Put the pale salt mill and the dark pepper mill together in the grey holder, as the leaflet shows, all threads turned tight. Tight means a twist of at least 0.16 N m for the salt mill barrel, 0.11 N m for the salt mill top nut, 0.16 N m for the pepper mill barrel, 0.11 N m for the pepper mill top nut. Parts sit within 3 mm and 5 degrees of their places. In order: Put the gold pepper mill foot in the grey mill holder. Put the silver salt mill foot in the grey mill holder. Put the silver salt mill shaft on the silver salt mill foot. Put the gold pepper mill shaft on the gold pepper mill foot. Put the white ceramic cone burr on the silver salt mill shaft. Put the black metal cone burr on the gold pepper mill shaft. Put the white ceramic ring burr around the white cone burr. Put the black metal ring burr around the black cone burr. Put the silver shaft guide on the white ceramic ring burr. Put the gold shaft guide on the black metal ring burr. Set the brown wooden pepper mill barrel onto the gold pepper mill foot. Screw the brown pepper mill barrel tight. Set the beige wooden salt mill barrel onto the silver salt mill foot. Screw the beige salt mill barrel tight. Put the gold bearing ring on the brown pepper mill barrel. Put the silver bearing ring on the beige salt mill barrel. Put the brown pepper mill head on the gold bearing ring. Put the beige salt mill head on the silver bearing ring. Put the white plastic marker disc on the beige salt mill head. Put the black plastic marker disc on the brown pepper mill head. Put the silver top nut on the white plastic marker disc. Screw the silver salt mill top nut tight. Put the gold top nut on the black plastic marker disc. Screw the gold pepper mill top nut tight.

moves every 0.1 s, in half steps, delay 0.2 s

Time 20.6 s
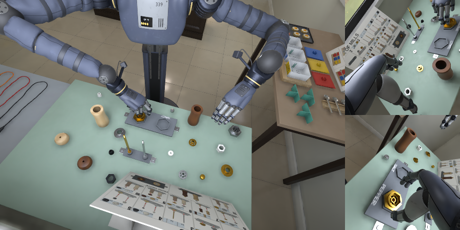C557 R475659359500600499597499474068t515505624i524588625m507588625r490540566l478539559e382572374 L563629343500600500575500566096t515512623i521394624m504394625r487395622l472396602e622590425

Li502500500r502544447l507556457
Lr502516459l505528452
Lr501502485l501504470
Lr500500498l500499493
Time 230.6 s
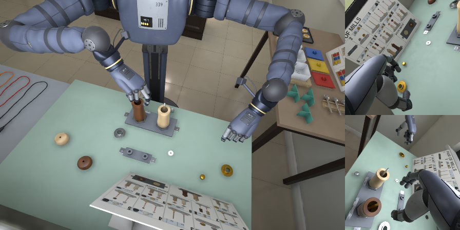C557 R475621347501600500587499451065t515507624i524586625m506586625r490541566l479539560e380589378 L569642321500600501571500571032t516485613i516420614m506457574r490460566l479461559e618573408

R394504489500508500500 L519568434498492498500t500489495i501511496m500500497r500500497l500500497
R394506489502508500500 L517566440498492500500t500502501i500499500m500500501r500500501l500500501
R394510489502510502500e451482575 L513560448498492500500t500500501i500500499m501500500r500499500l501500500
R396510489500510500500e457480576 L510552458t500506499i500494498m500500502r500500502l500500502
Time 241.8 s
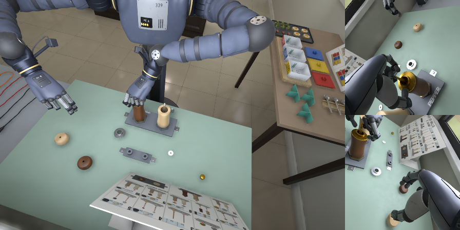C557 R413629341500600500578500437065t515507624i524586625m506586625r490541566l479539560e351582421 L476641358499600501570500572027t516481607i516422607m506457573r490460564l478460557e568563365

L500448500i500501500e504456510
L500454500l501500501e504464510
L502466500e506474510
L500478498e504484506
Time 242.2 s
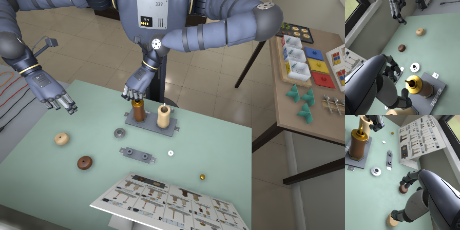C557 R413629341500600500578500437065t515507624i524586625m506586625r490541566l479539560e351581421 L476631358499600501570500571025t516481607i516425607m506456574r490459566l478460558e569555367

Ll500501501e500494502
L500500500
hold
hold
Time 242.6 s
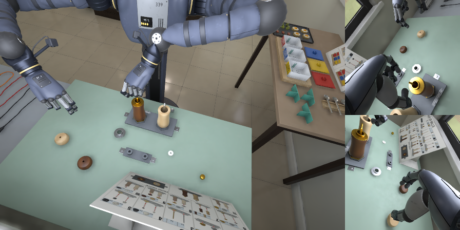C557 R413629341500600500578500437065t515507624i524586625m506586625r490541566l479539560e351581421 L476627357499600501570500571025t516481607i516425607m506457574r490459566l479461560e570552368

Rt501498500i499503500m500495499
Rt500492501i496510501m499478490
Rt500486500i494515500m499464472
Rt500484499i494513499m500464460
Ri495509497m502479461
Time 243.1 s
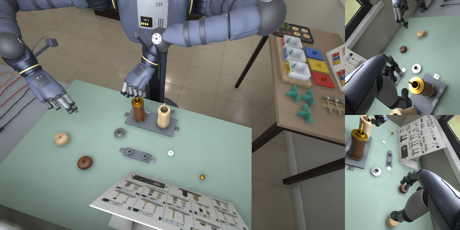C557 R413629341500600499578500437066t515502625i522594626m505573620r490541566l479539560e351581421 L476627357499600501570500571025t516481607i516425607m506457574r490459566l479461560e570552368

hold
Rt500498499
Rm500500496
Rt500499500
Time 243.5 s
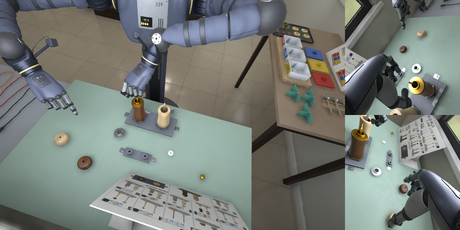C557 R413629341500600499578500437069t515489623i516602625m506544577r490541566l479539560e351581421 L476627357499600501570500571025t516481607i516425607m506457574r490459566l479461560e570552368

Rm500500499
hold
R504500500t500509501i499497500 L504498500
R520504498500498500500t500512501i499489500 L518490496
R540510496500494500500t500514501i500490500 L538484494
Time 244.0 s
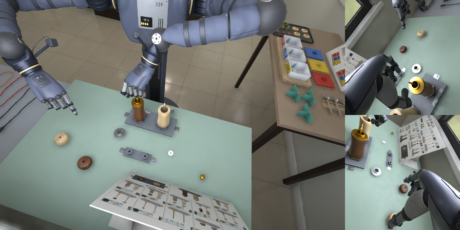C557 R413629341500600500578500437070t515488623i515601625m506544574r490541566l479539560e351581421 L476627357499600501570500571025t516481607i516425607m506457574r490459566l479461560e570552368

R558524495500492500500t500511497 L560482491500502500500
R570542491500490502500t500512490i500493489 L578482487e578490543
R576558491500488502500t501513483i501489483 L592484485500502500500e587490555
R578566491500486500500t501510490i500492491 L598488483500502500500e591496565
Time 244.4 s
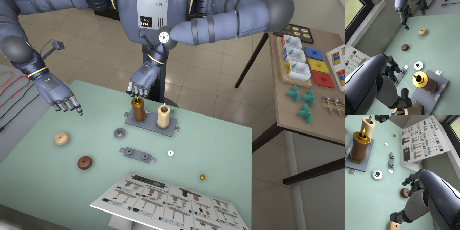C557 R420632340500600500580499440050t515502624i515590626m506544574r490541566l479539560e352584416 L483624356500600501570500571025t516481607i516425607m506457574r490459566l479461560e578551372

R576572493500486498500t500505499i501495498m500500498r500500498l500500499 L600494483500504500500e589506571
R574576493500488500500t499501497i500499496m500499500r500499500l499500500 L602496483e585514575
R568576493500488500500t499502498i500496497m500500499r500500499l500500499 L602498483500504500500e577518577
R562572493498488500500t500507496i501493497m500500497r500500497l500500498 L602502483
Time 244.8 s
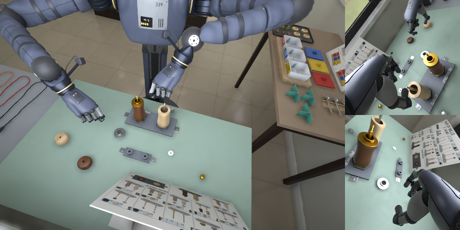C557 R437646338500600500585500448031t516516612i515580614m506544574r490541566l479539560e359592404 L503622353499600501572500570025t516481607i516425607m506457574r490459566l479461560e597550386

R550566495498490500500t500498501i500501500m500500501r500500501l501500500 L602504481500502498500
R538558496498490500500t500501500i500498498m500500499r500500499l501500500 L602506481500502498500
R526546498500492500500t500496498i499505497m500500502r500500502l500500502e522518480 L600508483500504498500
R518532498t500500499i500500499l500500501 L600510483500504498500
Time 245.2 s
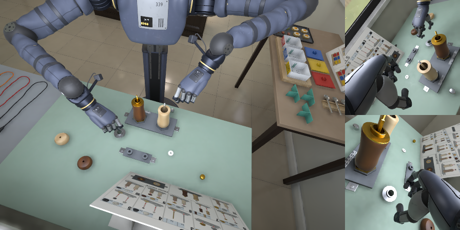C557 R449660337500600500589500454025t515519609i516574611m506544572r490541564l478539558e367601395 L523622350499600501573501569025t516481607i516425607m506457574r490459566l479461560e613556402

R508516498t501498498i500503499 L596512483
Rm500500501 L590516485500504498500
L578518487e514516536
Rt500499499 L564518489498502500500
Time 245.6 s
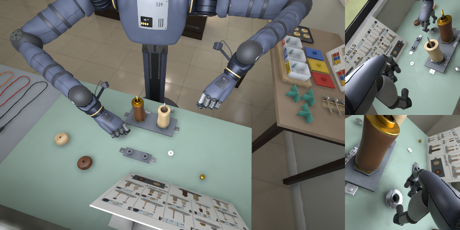C557 R454669336500600500591501458028t516517608i516577609m506544574r490540566l479539560e371605392 L547624345499600500574500567025t516481607i516425607m506457574r490459566l479461560e621564417

R500500500 L546518490
L532518494
L516510498
hold
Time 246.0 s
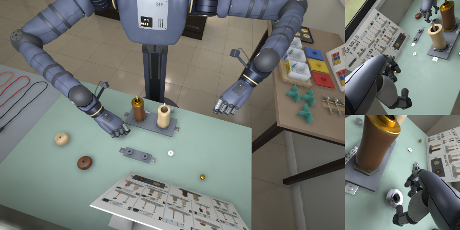C557 R454669336500600500591500458030t516516607i516578608m506543574r490540566l479539560e371605393 L560628343499600500575501566025t516481607i516425607m506457574r490459566l479461560e623568423

hold
hold
L500500500
R500506500500498500500t500505500i500496500
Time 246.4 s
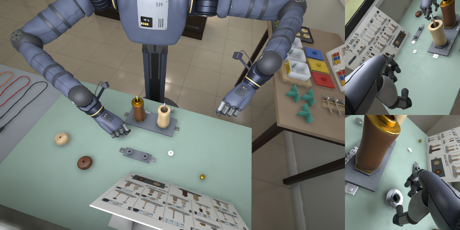C557 R454669336500600500591500458030t516516607i516578608m506543574r490540566l479539560e371605393 L563630343500600500575500566025t516481607i516425607m506457574r490459566l479461560e623568424

R500516500
R500526502
R500530500t500501499i500498499
R500528500t501504499i501495498m500500498r500500498l500500498
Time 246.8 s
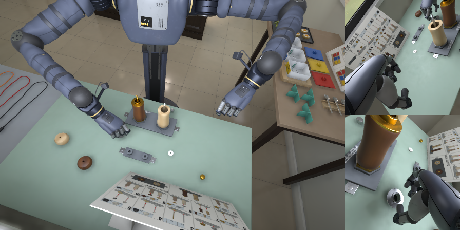C557 R454670336500600500591500459026t516519607i516575608m506543574r490540566l479539560e371605393 L563630343500600500575500566025t516481607i516425607m506457574r490459566l479461560e623568424

R500522500t500499499i500498499m499500500r500500501l501500500
R498514500t500503499i500495499m500500498r500500499l500500499
Rt500499500i500501501m500500501r500500501l500500501
Rt500501500i500498500m501500500
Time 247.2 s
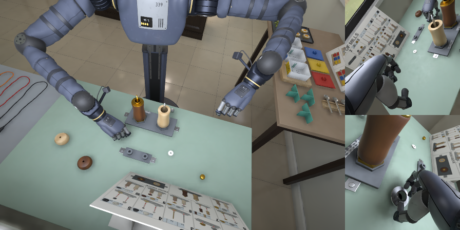C557 R454676336500600500591500459020t517522606i517571607m506544573r490540565l479539559e372608393 L563630343500600500575500566025t516481607i516425607m506457574r490459566l479461560e623568424

Rt500499501i499503501m500500501
hold
Ri499503501
Rt501504500i500497501
Rt501505500
Ri501496501
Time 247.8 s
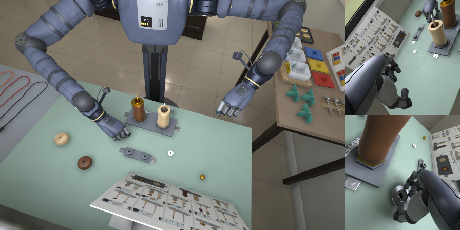C557 R454677336500600500591500459021t516522606i517572607m506544574r490540566l478539559e372608393 L563630343500600500575500566025t516481607i516425607m506457574r490459566l479461560e623568424

Ri500495500
Rt500497500
Ri500495500
Rt500499500i500499500
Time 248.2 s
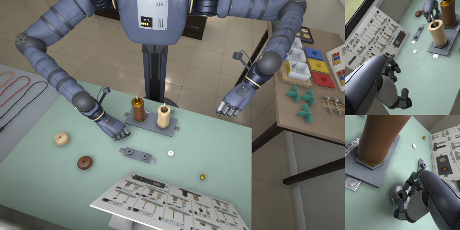C557 R454677336500600500591500459015t517526606i517568607m506544574r490540566l478539559e372608393 L563630343500600500575500566025t516481607i516425607m506457574r490459566l479461560e623568424

Rt500503499i500498499m500500499r500500499l500500499
Rt500507498i500496498m500500497r500500497l501500497
Rt501507498i501495498
Rt501507498i501494498m500500497r500500497l501501497
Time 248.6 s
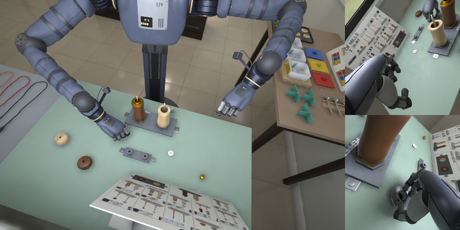C557 R454677336500600500591500459015t517524606i518565607m506543574r490540566l478539559e372608393 L563630343500600500575500566025t516481607i516425607m506457574r490459566l479461560e623568424

Ri501493498m500500497r500500497l501501497
Rt500506498m500500497
Rm500500497r500500497l500500498
Rm500500497r500500497l500500498
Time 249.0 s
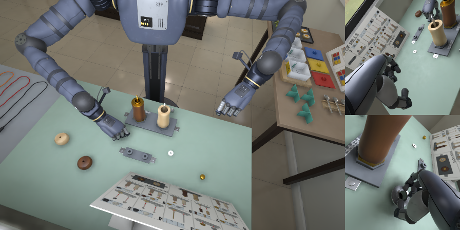C557 R454677336500600500591500459012t518527606i518565607m506544570r490540562l479540556e372608393 L563630343500600500575500566025t516481607i516425607m506457574r490459566l479461560e623568424

R500500500
R502488500m500500497r500501498l500501498
R504472500
R508452500
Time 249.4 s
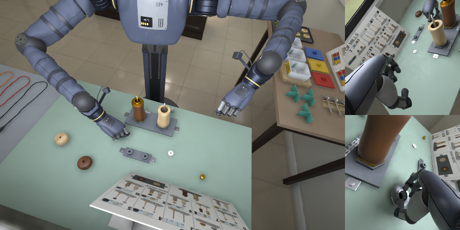C557 R454676336500600500591500459012t518527607i518565607m506544566r491540558l479540553e372608393 L563630343500600500575500566025t516481607i516425607m506457574r490459566l479461560e623568424

R516436504m500501498r499501499l500501499
R528422506
R540412508
R552408511r500501499e514470468
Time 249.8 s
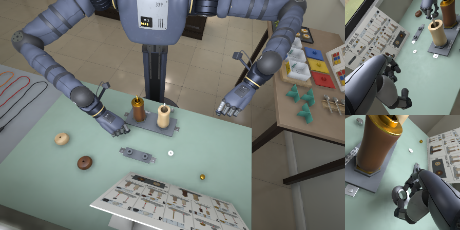C557 R456668337500600500591500459012t518527607i517565608m506544564r490541557l479541552e371605392 L563630343500600500575500566025t516481607i516425607m506457574r490459566l479461560e623568424

R558410513e522470462
R564414515e530474458 L500500500
R570420515e541478452
R578426517
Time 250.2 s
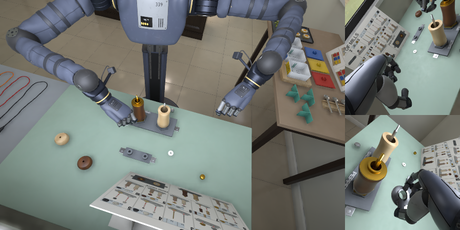C557 R466649339500600500591500459013t518528607i517565608m506545563r490542556l478542551e374599386 L563630343500600500575500566025t516481607i516425607m506457574r490459566l479461560e623568424

R582432517
R584442519
R584454519
R576470517
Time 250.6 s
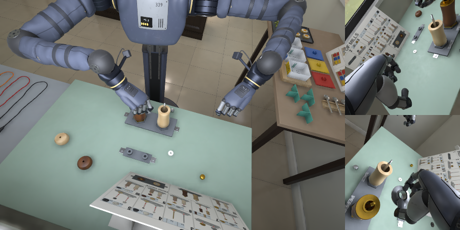C557 R482633342500600500591500459013t518528607i517565608m506545563r490542556l478542551e384595375 L563630343500600500575500566025t516481607i516425607m506457574r490459566l479461560e623568424

R566486515
R548504511
R530514506
R514512504
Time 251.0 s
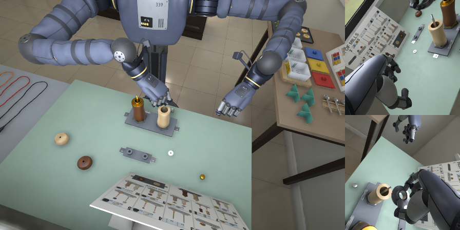C557 R498626346499600500591501459013t518528607i517565608m506545563r490542556l478542551e398593367 L563630343500600500575500566025t516481607i516425607m506457574r490459566l479461560e623568424

hold
hold
hold
hold
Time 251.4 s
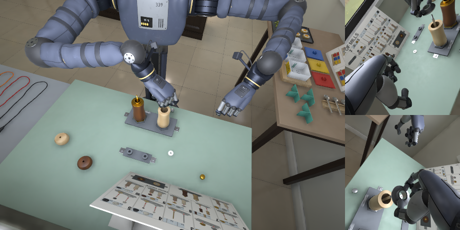C557 R503628347500600500591500459013t518528607i517565608m506545563r490542556l478542551e402594366 L563630343500600500575500566025t516481607i516425607m506457574r490459566l479461560e623568424

hold
R498500498
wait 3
R504504508
R506506516
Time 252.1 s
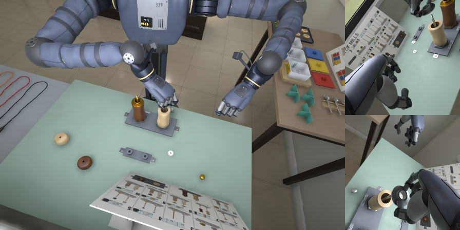C557 R502628347500600500591500459013t518528607i517565608m506545563r490542556l478542551e402594366 L563630343500600500575500566025t516481607i516425607m506457574r490459566l479461560e623568424

R506510516t499505498i502492496
R504512510
R502518504502500500500e498504502
R500524500
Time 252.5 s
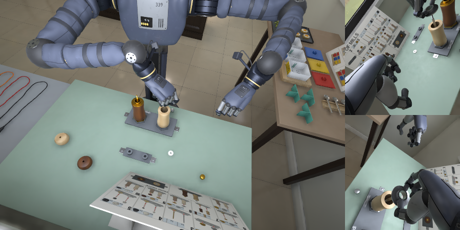C557 R503630349500600500591500459012t517528607i518565608m506545563r490542556l478542551e402595366 L563630343500600500575500566025t516481607i516425607m506457574r490459566l479461560e623568424

R498528500
R498532502
R500526500
R500522500
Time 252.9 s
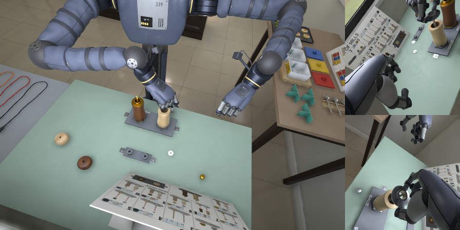C557 R503635350500600501591501459012t517528607i518565608m506545563r490542556l478542551e402597367 L563630343500600500575500566025t516481607i516425607m506457574r490459566l479461560e623568424

R500520500
R500520500
R500516500
R500512500
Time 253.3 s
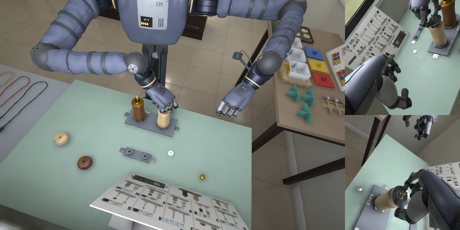C557 R503640349500600501591501459012t517528607i518565608m506545563r490542556l478542551e402600368 L563630343500600500575500566025t516481607i516425607m506457574r490459566l479461560e623568424

R500510500
R500508500
R500508500
R498508500
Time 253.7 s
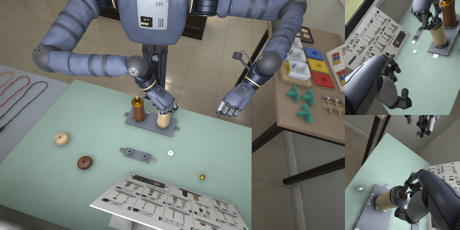C557 R504643349500600501591501459012t517528607i518565608m506545563r490542556l478542551e402602368 L563630343500600500575500566025t516481607i516425607m506457574r490459566l479461560e623568424

R498506500
hold
hold
R498490500
R498476500
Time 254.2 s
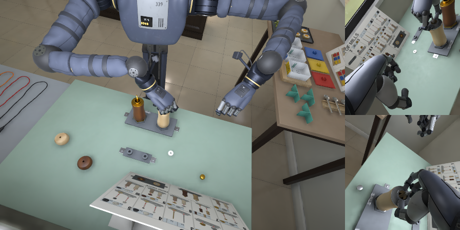C557 R504643350500600501591500459012t517528606i518565607m506545563r490542556l478542551e402602369 L563629343500600500575500566025t516481607i516425607m506457574r490459566l479461560e623568424

R500462498
R500456500
R500460502
R500470502
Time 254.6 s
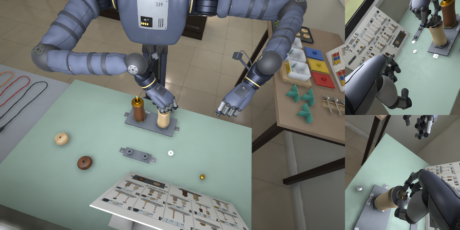C557 R503639349500600501591501459012t517528607i518565607m506545563r490542556l478542551e402600368 L563630343500600500575500566025t516481607i516425607m506457574r490459566l479461560e623568424

hold
R500496500
hold
hold
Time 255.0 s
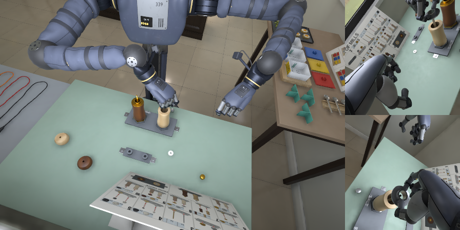C557 R503633350500600501591501459012t517528607i518565607m506545563r490542556l478542551e402597367 L563630343500600500575500566025t516481607i516425607m506457574r490459566l479461560e623568424

R500510500
R500522500
R500532500502500500500t501505498
R500532500e498512504
R500528500502500498500e498508504
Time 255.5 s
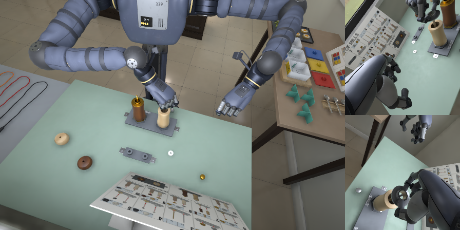C557 R504635349500600501591501459012t517528607i518565607m506545563r490542556l478542551e402598367 L563630343500600500575500566025t516481607i516425607m506457574r490459566l479461560e623568424

R500520500
R500506500
R500494500
R500500500
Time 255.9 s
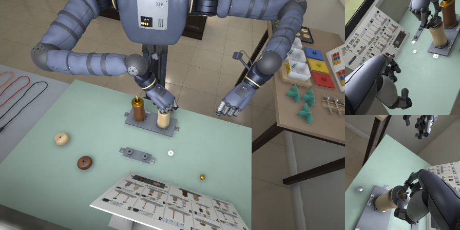C557 R504641349500600503591501459013t517527607i518565607m506545563r490542556l478542551e402600368 L563629343500600500575500566025t516481607i516425607m506457574r490459566l479461560e623568424

R500512502
R500516502
R500510500
R500508500
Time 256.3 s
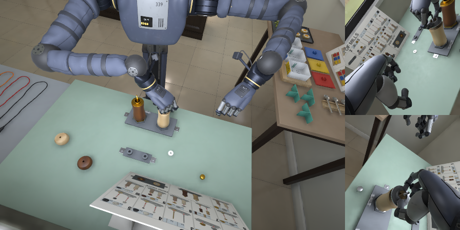C557 R504642350500600503591501459013t517527607i518565607m506545563r490542556l478542551e402601368 L563630343500600500575500566025t516481607i516425607m506457574r490459566l479461560e623568424

R500506500
R500504500
hold
hold
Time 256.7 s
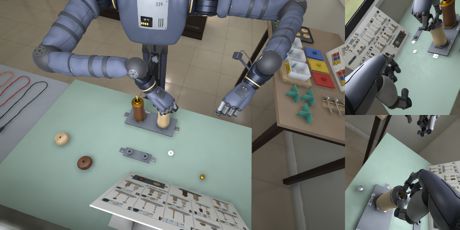C557 R504644349500600502591501459013t517527607i518565607m506545563r490542556l478542551e402602369 L563630343500600500575500566025t516481607i516425607m506457574r490459566l479461560e623568424

hold
R500500500500502500500t500503499i500496499
Rt499500500i500499500
Rt500498500i500501500
Rt500497500i500503500
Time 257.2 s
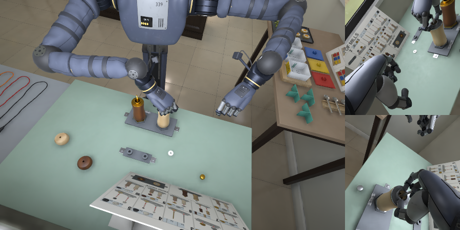C557 R504644349500600502591501459013t517527607i518565607m506545563r490542556l478542551e402602369 L563630343500600500575500566025t516481607i516425607m506457574r490459566l479461560e623568424

Rt500496500i500504500
Rt499492500i499508500m500499503r500499502l500499501
Rt499494500m500499506r500497503l501497503
R498498502r500498506l500498505
